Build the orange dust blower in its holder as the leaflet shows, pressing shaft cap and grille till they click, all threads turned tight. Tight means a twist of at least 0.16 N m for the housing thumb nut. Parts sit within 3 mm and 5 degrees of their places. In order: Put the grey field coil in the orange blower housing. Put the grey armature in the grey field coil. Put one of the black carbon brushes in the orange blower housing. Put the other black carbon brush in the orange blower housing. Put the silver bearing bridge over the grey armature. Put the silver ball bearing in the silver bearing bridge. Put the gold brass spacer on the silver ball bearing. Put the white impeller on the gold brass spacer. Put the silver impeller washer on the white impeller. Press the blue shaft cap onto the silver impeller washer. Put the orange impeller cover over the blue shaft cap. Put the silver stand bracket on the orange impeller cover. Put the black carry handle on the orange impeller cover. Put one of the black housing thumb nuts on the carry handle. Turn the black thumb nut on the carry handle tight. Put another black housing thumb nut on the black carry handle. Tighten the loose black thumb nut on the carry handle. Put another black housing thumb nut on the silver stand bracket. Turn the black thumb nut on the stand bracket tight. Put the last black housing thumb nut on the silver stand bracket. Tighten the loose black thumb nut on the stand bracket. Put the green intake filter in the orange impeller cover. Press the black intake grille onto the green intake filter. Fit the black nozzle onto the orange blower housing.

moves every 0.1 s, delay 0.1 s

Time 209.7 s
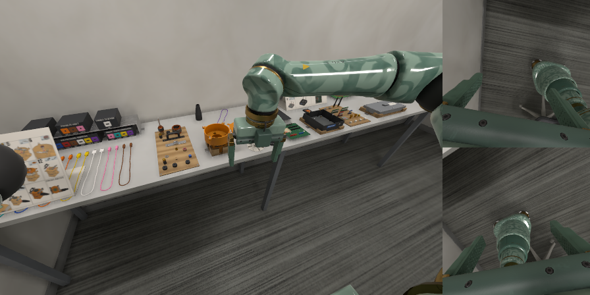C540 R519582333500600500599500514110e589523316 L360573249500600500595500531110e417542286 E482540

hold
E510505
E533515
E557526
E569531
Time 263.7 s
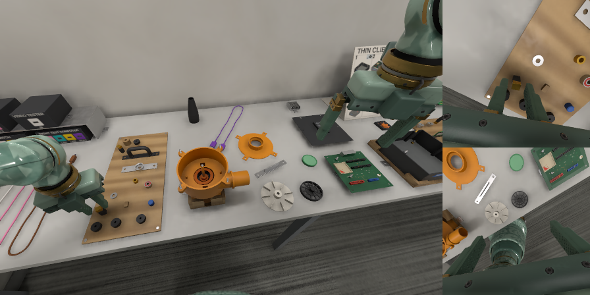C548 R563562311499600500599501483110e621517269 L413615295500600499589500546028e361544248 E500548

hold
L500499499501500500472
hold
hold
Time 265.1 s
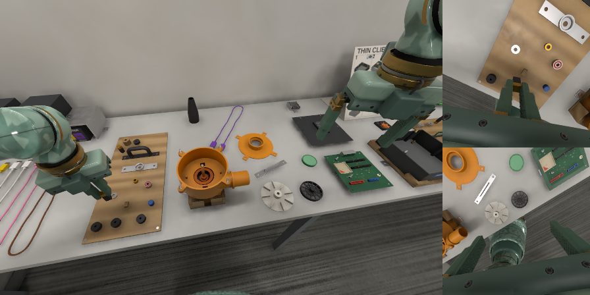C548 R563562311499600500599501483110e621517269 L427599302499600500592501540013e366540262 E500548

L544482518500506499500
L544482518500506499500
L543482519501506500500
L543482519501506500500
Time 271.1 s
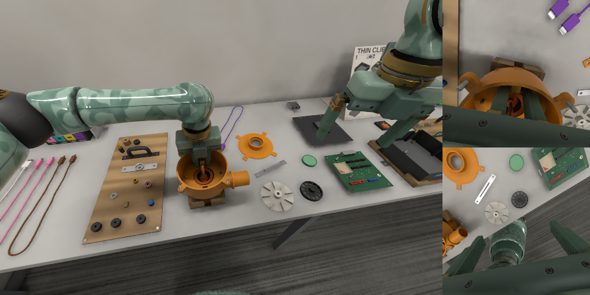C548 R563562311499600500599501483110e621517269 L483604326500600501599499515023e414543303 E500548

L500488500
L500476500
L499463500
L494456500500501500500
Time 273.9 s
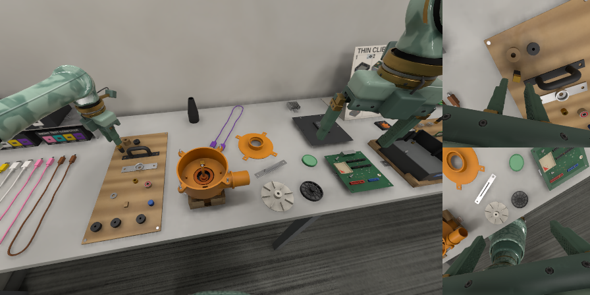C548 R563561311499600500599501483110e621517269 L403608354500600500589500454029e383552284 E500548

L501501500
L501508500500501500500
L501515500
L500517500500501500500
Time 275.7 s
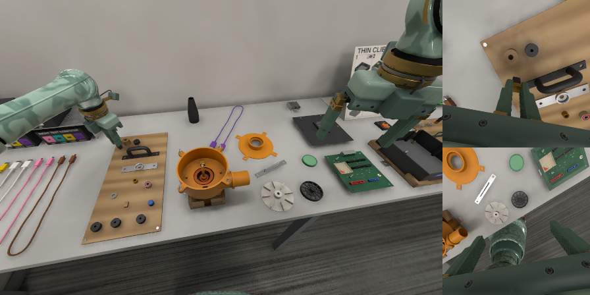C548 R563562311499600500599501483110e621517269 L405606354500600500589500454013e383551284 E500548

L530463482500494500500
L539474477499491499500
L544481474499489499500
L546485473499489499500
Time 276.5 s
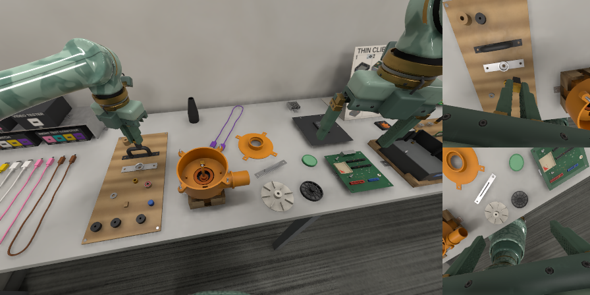C548 R563562311499600500599501483110e621517269 L440588333499600501598501479013e384539287 E500548

L548487472499490499500
L548486472499490499500
L547486472500490500500e525483516
L547487472500490500500e527485516
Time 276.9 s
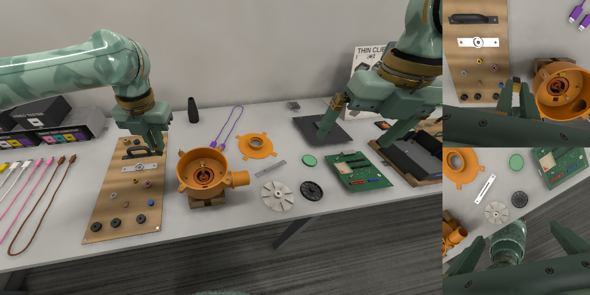C548 R563562311499600500599501483110e621517269 L460582321499600500600501494013e393531293 E500548

L547487473499490499500e530482515
L547488473499490499500e534479514
L544494474500490499500e535485513
L538503477500491499500e531492511
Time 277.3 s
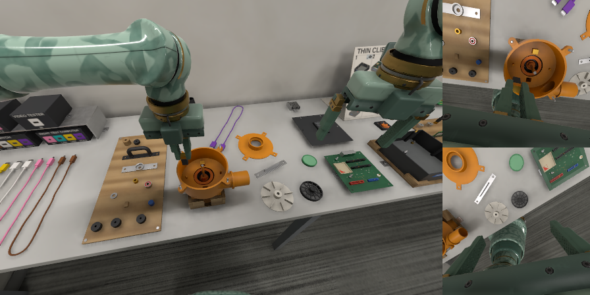C548 R563562311499600500599501483110e621517269 L479578310500600500600500509013e408524299 E500548

L523518486e521507509
L510529494500498500500
L503530497
L501524499
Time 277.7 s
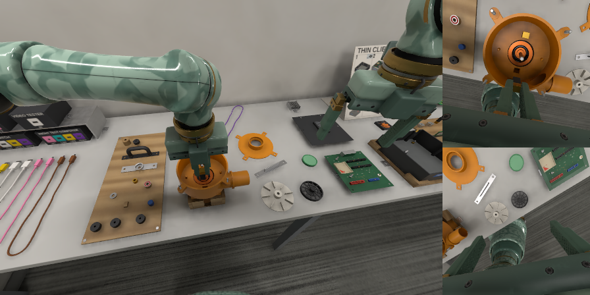C548 R563561311499600500599501483110e621517269 L486588305500600500599500514013e414528302 E500548

L500514499
hold
hold
hold
L500502500
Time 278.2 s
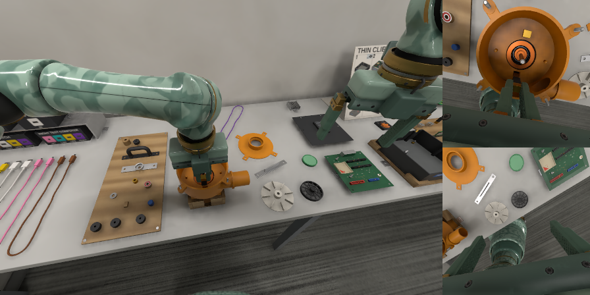C548 R563561311499600500599501483110e621517269 L486592305500600500599500514013e414531303 E500548

L500506501499500500500
L500509500496499503500
L500509500493499506500
L501509501494500505500
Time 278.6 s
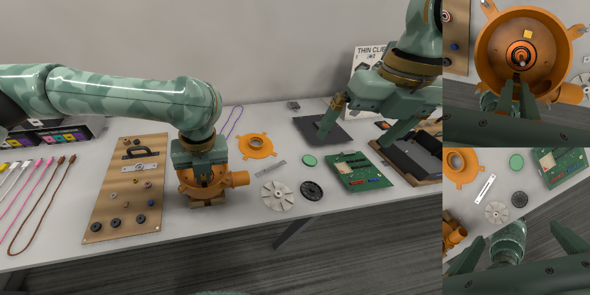C548 R563561311499600500599501483110e621517269 L486595306497600496599504515013e417532304 E500548

L501508500496500503500
L500507500
L500504500
L500502500
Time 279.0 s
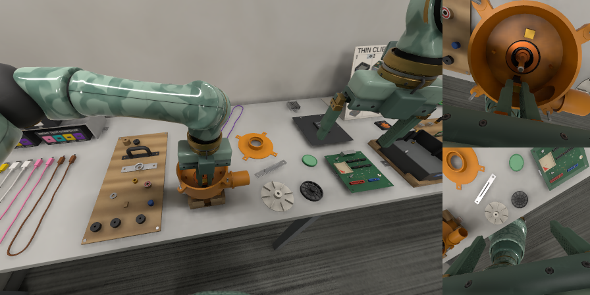C548 R563561311499600500599501483110e621517269 L486598306493599490599509515013e419534304 E500548

hold
L501501500
L501501501
L501501501
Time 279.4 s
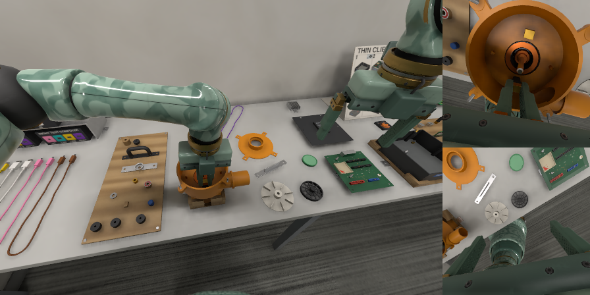C548 R563561311499600500599501483110e621517269 L487598306493599490599509515013e419534305 E500548

L501501501
L501501501500500500500
hold
L500502500503500498500
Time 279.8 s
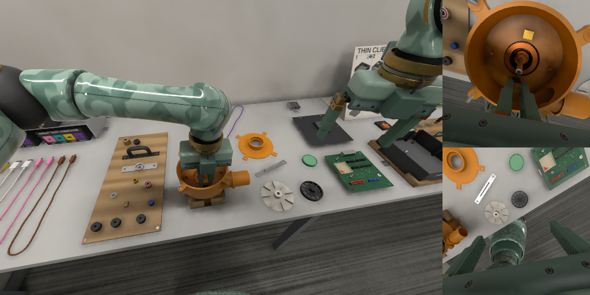C548 R563561311499600500599501483110e621517269 L487598307492599490599509514013e419534305 E500548

L499503499506500496500
L498503498507500495500
L498503498506500495500
L499503498504500497500
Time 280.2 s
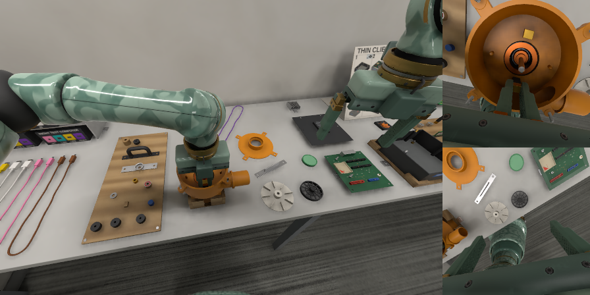C548 R563561311499600500599501483110e621517269 L486599306499600499599501515013e415535304 E500548

L499503499
hold
hold
L499507499e500509500
L499512499
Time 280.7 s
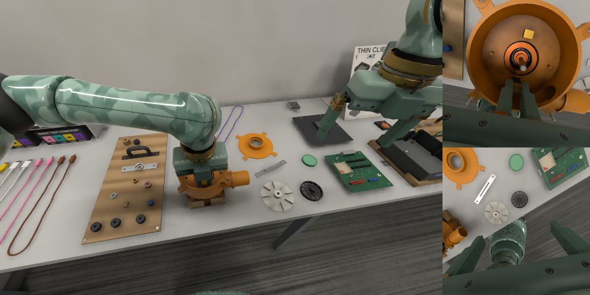C548 R563561311499600500599501483110e621517269 L486599306500600500599500515013e414536303 E500548

L499515499
L499515499
L499515499
L499514499
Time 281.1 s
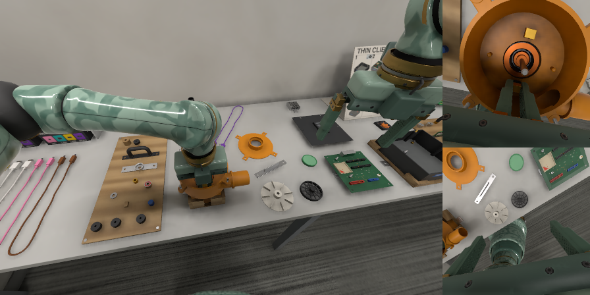C548 R563562311499600500599501483110e621517269 L486603306501600500599499515013e414540303 E500548

L499511499
hold
hold
L499505499
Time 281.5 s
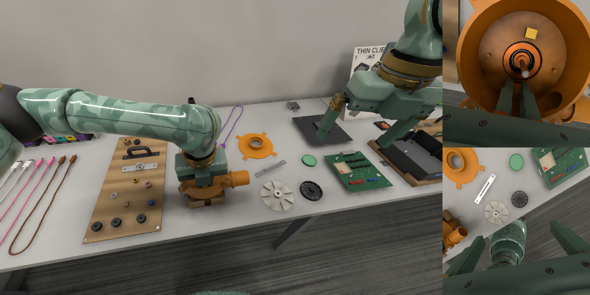C548 R563562312499600500599501483110e621517269 L486604306501600501599499515013e414540304 E500548

L500500499500500500510
L500499499
hold
hold
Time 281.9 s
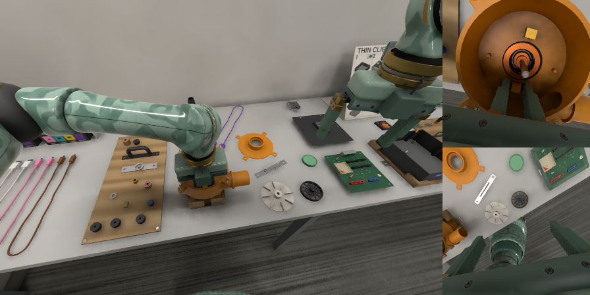C548 R563561311499600500599501483110e621517269 L486604306501600500599499515023e414540303 E500548

L500497500
L500488500
L500476500
L498463500
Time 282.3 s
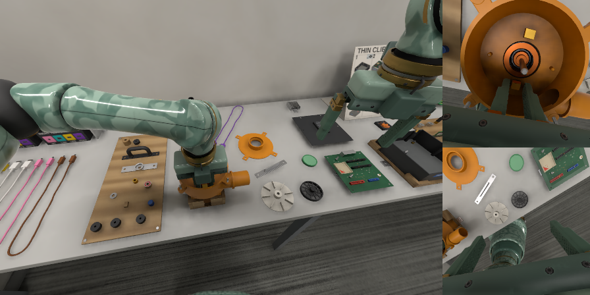C548 R563562311499600500599501483110e621517269 L486599306501600501599499515023e414536303 E500548

L494457503500501500503
L480468510500504500500e479485491
L465485517499507500506e468502488
L456499520499508500500e463512485
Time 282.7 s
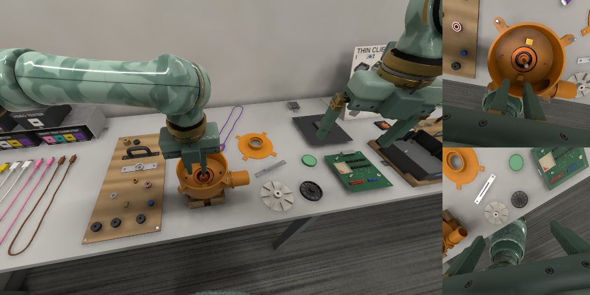C548 R563562311499600500599501483110e621517269 L478586310501600500600499509023e405529300 E500548

L455506521500509500510
L454508522500509501500
L454509522500508501503
L455509522500508501500
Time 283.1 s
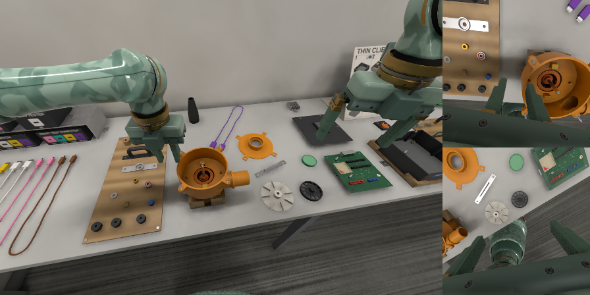C548 R563562312499600500599501483110e621517269 L459589320501600500600499496036e391535292 E500548

L454509521500509500503
L455509521501509500500
L455512521501509501503
L459519519500509501500
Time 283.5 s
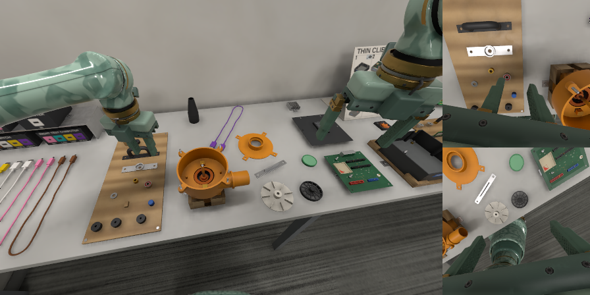C548 R563562312499600500599501483110e621517269 L439593329501600500599499483042e382541284 E500548

L463526518500509501500
L473535513
L482540508
L491535504
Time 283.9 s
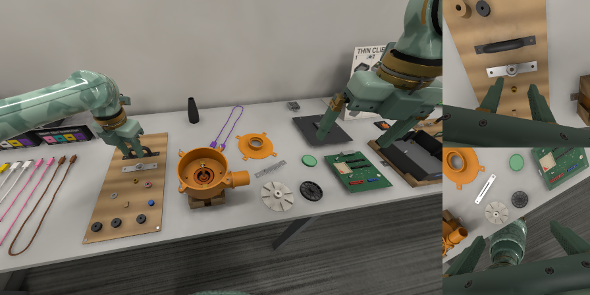C548 R563562312499600500599501483110e621517269 L427607335500600499597499475042e379549281 E500548

L497524502
L500512500
L501503499
hold
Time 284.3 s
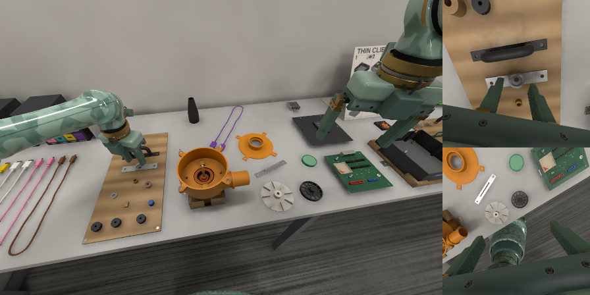C548 R563562312499600500599501483110e621517269 L426614336500600500597500475042e379552280 E500548

hold
L500507499500501500500
L500514498
L500515498
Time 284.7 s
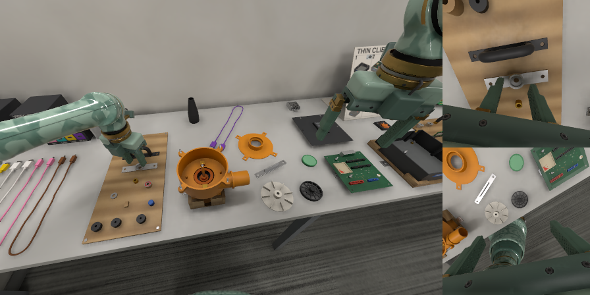C548 R563562312499600500599501483110e621517269 L426617335500600499597500474042e380554280 E500548

L500513499
L500508499
hold
hold
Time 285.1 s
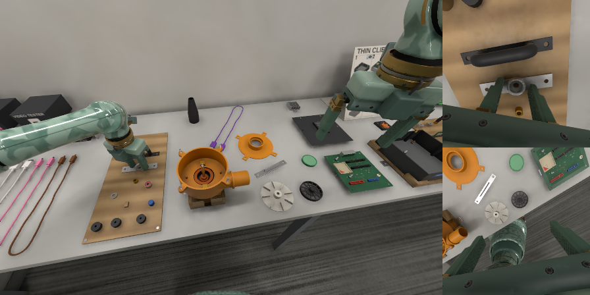C548 R563562312499600500599501483110e621517269 L426621335500600499597499474042e380555280 E500548

L500499500501500501478
hold
L500499499500500500500
hold
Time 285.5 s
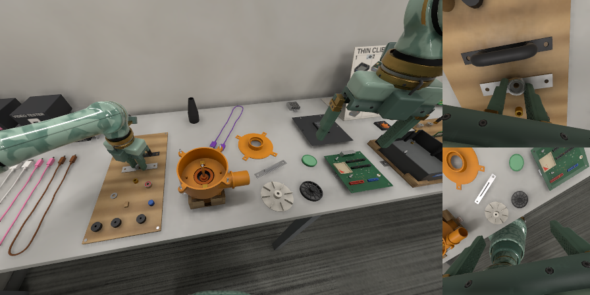C548 R563562312499600500599501483110e621517269 L426621335500600500597500474029e380555280 E500548

hold
hold
L500488500
L501474500
L505461499
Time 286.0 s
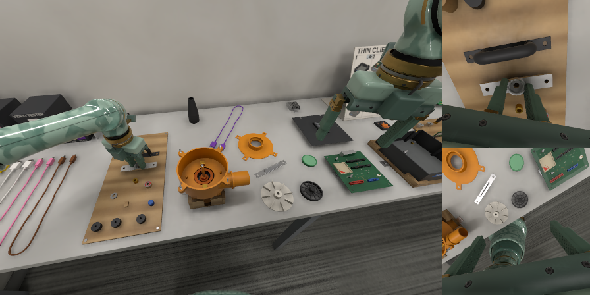C548 R563562311499600500599501483110e621517269 L426615335500600500597500475029e379553280 E500548

L509454497
L516451495
L523454492
L531460490
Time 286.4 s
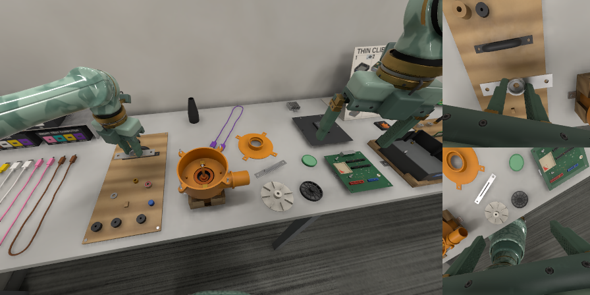C548 R563562312499600500599501483110e621517269 L433596333499600501597501474029e380543283 E500548

L537467488
L543474486499499499500
L546482484
L548488484
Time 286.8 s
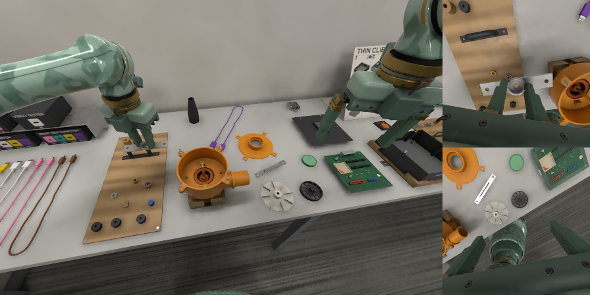C548 R563562312499600500599501483110e621517269 L450585327500600500597500475029e388535290 E500548

L550492484e529492520
L550494483e533494520
L548495484
L548495484
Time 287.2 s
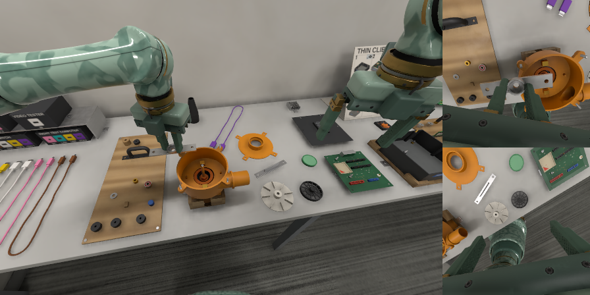C548 R563562311499600500599501483110e621517269 L471582320499600500597501475029e402531298 E500548

L545498485
L530506489
L514513495
L504511498
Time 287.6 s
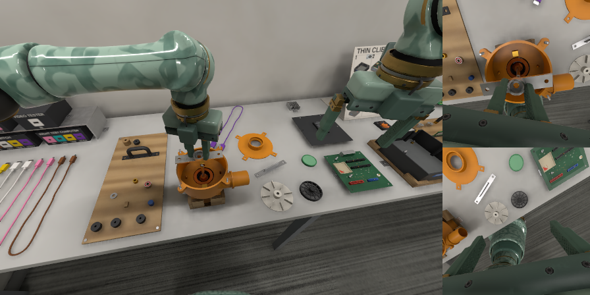C548 R563562312499600500599501483110e621517269 L484584316500600500597500475029e413530303 E500548

hold
L500500499501499500500
hold
L499499500500500500500
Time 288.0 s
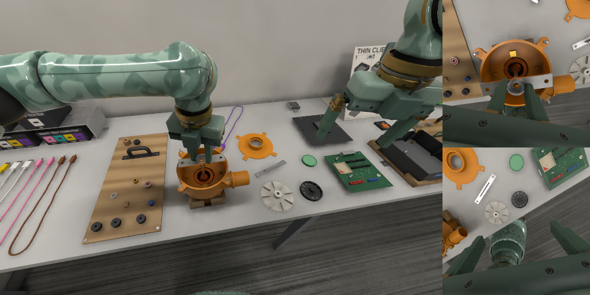C548 R563562312499600500599501483110e621517269 L485585316500600500597500476029e413531303 E500548

hold
hold
L500508500500500501500
L500516501
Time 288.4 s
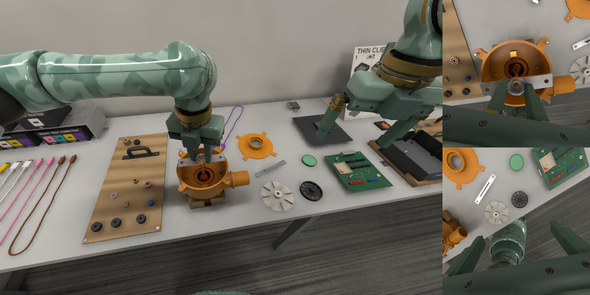C548 R563562312499600500599501483110e621517269 L485587316500600500597500476029e413532303 E500548

L499516501
L499512500e500512501
L500506499
hold
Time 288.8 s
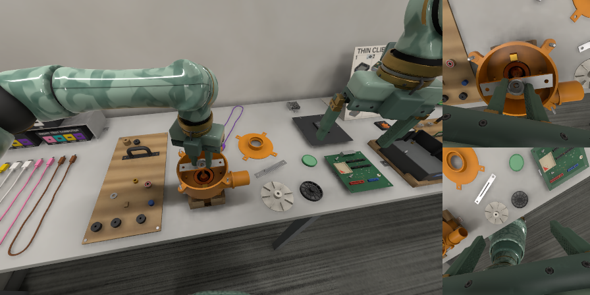C548 R563562311499600500599501483110e621517269 L485592316499600500597501476029e413536303 E500548

hold
hold
L500509499
L500519499
L499522500
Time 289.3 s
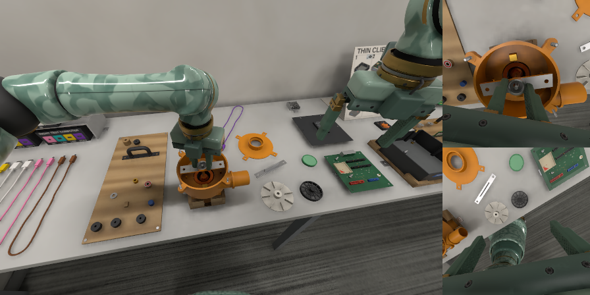C548 R563562311499600500599501483110e621517269 L485596316499600500597501476029e413539303 E500548

L499520500
L500516499
L500512499
hold
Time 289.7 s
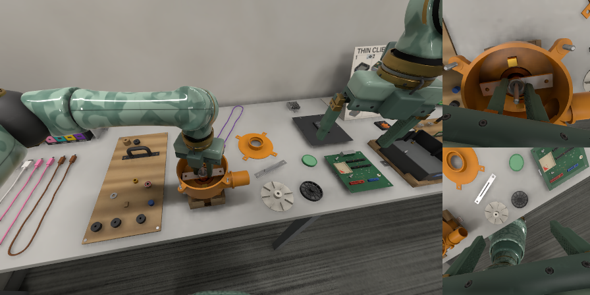C548 R563562311499600500599501483110e621517269 L485603316500600500597500476029e413544303 E500548

L499501500
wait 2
L500500500
L500500499500500500510
hold
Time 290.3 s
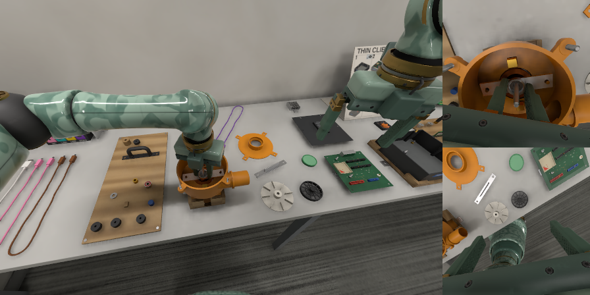C548 R563562311499600500599501483110e621517269 L485603316500600500597500476039e413544303 E500548

L500497500
L500486500
L499473500
L496460499e495475498
